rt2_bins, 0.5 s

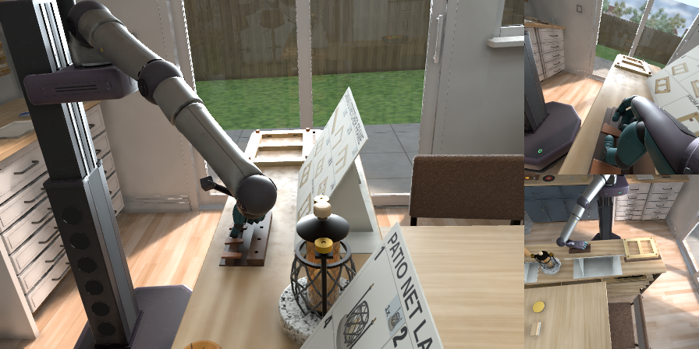R 419 -313 16, -36 22 -91, 21 97 15, 16, tips 17 25 107, 17 68 107, 6 43 74, -10 40 66, -21 40 58. Base. Camera 518 -1178 552, -3 91 -42, 100 0 -7

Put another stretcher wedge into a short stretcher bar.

0 126 128 140 120 114 131 214 128 128 128 128 128 128 128 128 128 128 128 128 128 127 129 128 128 128
